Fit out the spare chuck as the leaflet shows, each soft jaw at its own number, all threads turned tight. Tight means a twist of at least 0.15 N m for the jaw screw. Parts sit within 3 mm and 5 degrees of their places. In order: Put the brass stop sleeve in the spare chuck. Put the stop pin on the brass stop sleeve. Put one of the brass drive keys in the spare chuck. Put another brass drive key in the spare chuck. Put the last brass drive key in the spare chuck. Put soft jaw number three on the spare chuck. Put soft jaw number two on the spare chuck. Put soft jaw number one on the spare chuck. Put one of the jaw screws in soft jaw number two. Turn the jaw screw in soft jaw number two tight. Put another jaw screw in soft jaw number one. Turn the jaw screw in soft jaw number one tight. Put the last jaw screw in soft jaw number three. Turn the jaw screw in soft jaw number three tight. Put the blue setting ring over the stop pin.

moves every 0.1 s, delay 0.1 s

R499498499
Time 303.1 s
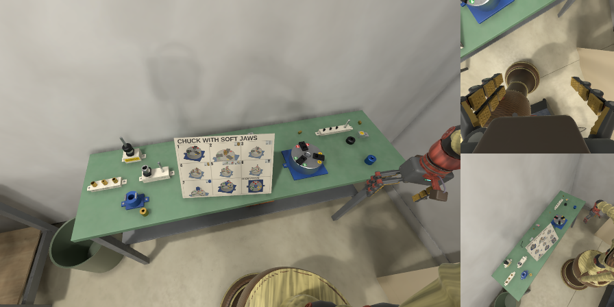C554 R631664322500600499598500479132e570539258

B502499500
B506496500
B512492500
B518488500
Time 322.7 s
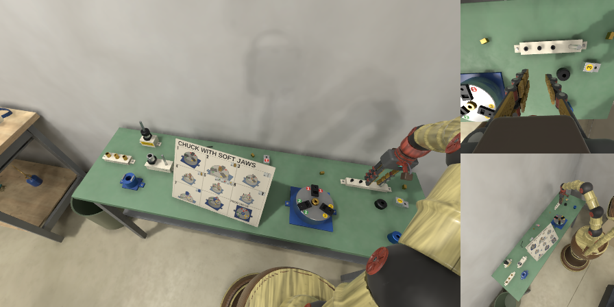C554 R657700357499600500598501480036e601570293

R557501516
R551503514
R536507509
R520510505
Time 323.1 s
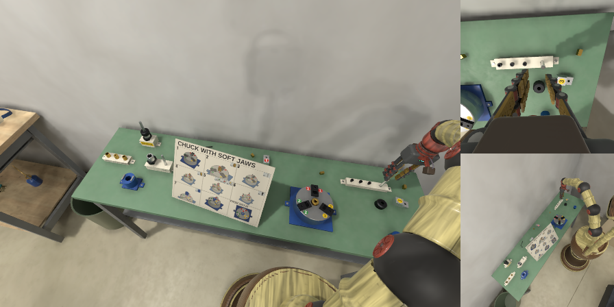C554 R678702363499600500598501480036e612582297

R506507502
hold
hold
hold
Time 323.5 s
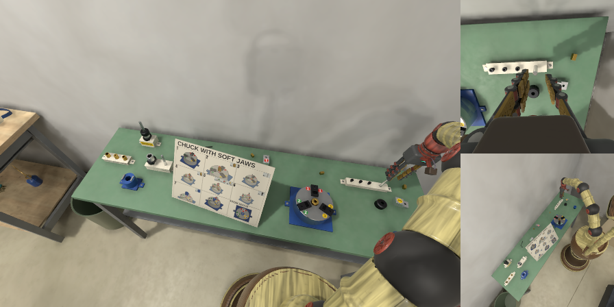C554 R680704364500600500598500480036e613584298

hold
hold
hold
R497497498
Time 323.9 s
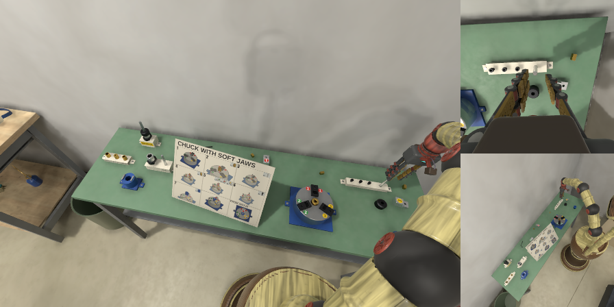C554 R680705364500600500598500480036e613585298

hold
hold
hold
hold
hold
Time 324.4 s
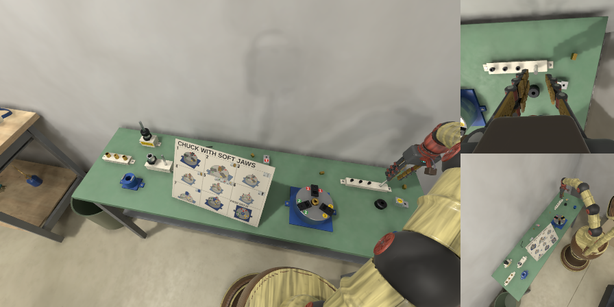C554 R679704364500600500598500480036e613584298

R498505500
R497513501
R496521501
R498522501
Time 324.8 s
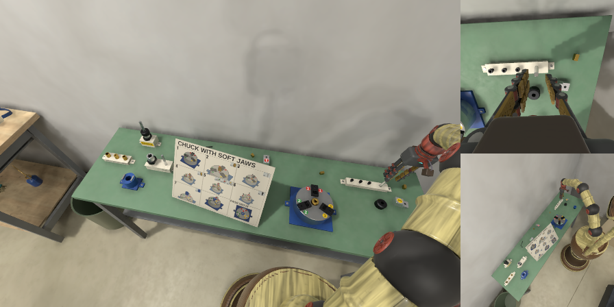C554 R679710364500600500598500480036e614587299

R498518500
R498513499
R499505499
hold
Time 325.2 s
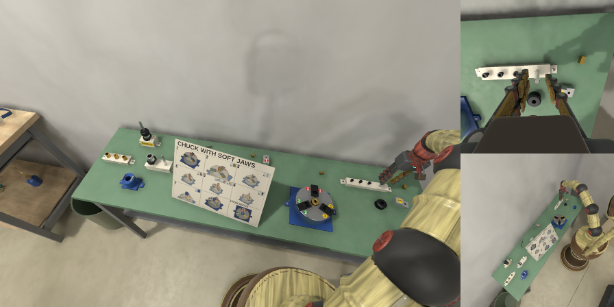C554 R678716364500600500598500480036e615590300

hold
hold
hold
R499498499500500500464
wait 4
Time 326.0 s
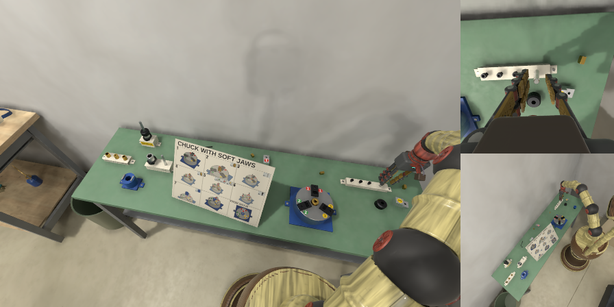C554 R679716364500600500598500480033e615590300

hold
hold
hold
hold
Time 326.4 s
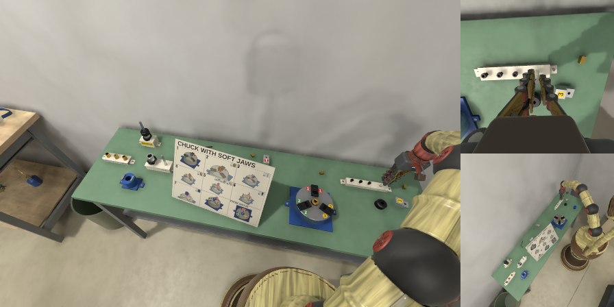C554 R679716364500600500598500480010e615590300

hold
R498495499
R498490499
R498485500
